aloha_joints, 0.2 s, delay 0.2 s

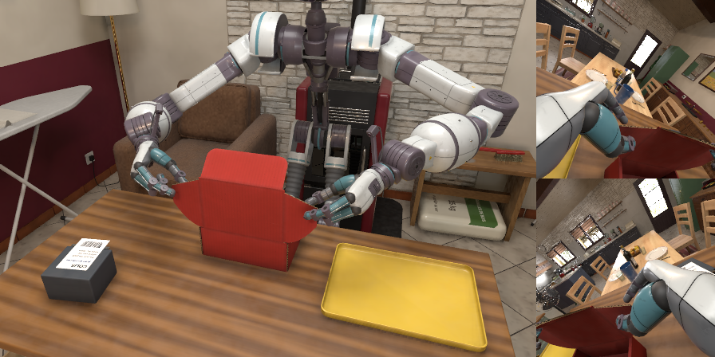R joints 66 47 -38 94 76 -36 58, 865 -184 202, 19 89 -42, 98 -20 0, 15, tips 21 33 153, 23 83 155, 9 54 93. L joints 88 56 -72 95 76 -19 74, 863 164 202, 20 -88 -43, -98 -22 0, 16, tips 22 -32 154, 23 -83 155, 9 -54 93. Torso joints 484. Base. Camera 1627 307 699, -84 -27 -48, -30 95 -1
[1.530, 0.970, -1.253, 1.666, 1.325, -0.323, 1.297, 0.14, 0.022, -0.032, 0.154, 0.023, -0.083, 0.155, 0.009, -0.054, 0.093, 1.151, 0.820, -0.657, 1.638, 1.333, -0.620, 1.010, 0.13, 0.021, 0.033, 0.153, 0.023, 0.083, 0.155, 0.009, 0.054, 0.093, 0.484, 0.000, 0.000, 0.000]

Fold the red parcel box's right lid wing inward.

[1.526, 0.962, -1.248, 1.671, 1.287, -0.328, 1.332, 0.13, 0.021, -0.033, 0.153, 0.023, -0.083, 0.155, 0.009, -0.055, 0.093, 1.152, 0.814, -0.661, 1.644, 1.313, -0.620, 1.027, 0.13, 0.021, 0.033, 0.153, 0.023, 0.083, 0.155, 0.009, 0.054, 0.093, 0.484, 0.000, 0.000, 0.000]
